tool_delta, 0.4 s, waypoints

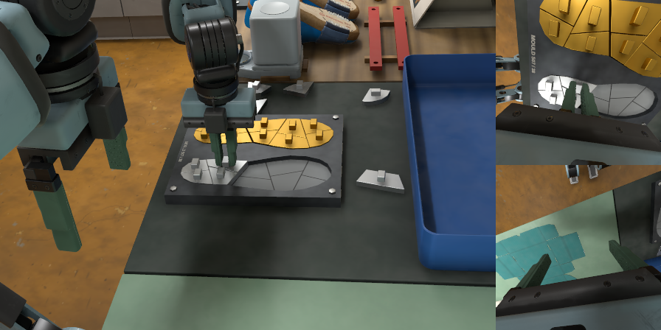R -180 396 500, 0 100 0, 23 0 97, 110. L -93 658 910, 0 100 0, 99 0 -13, 11. Base. Camera 695, -5 60 80, 100 9 0

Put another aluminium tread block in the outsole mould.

L500500500500500500512 B500500500
